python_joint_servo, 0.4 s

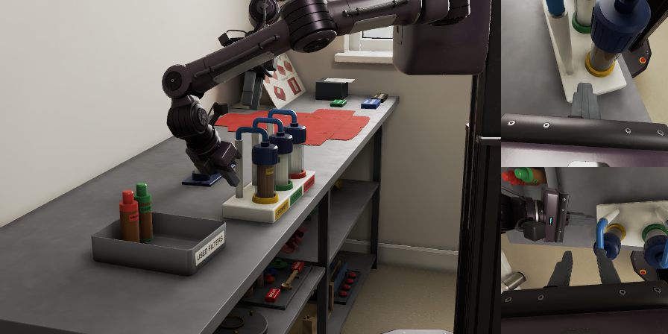R joints 109 2 -107 89 -50 12 21, 474 166 261, 12 39 -91, -28 -87 -41, 35. L joints 84 26 -120 45 -76 56 158, 512 214 96, -40 -51 -76, -79 62 0, 0. Torso joints 751. Base. Camera 375 1831 582, 6 -96 -27, -100 -6 -1
right.servo_j([1.911, 0.032, -1.871, 1.547, -0.875, 0.213, 0.370])
right.gripper.move(0.035)
left.servo_j([1.460, 0.457, -2.094, 0.790, -1.327, 0.983, 2.753])
left.gripper.move(0.000)
torso.move(0.751)
base.move(0.000, 0.000, 0.000)

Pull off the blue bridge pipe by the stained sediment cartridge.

right.servo_j([1.904, 0.031, -1.875, 1.546, -0.870, 0.207, 0.367])
left.servo_j([1.451, 0.457, -2.087, 0.791, -1.322, 0.976, 2.756])
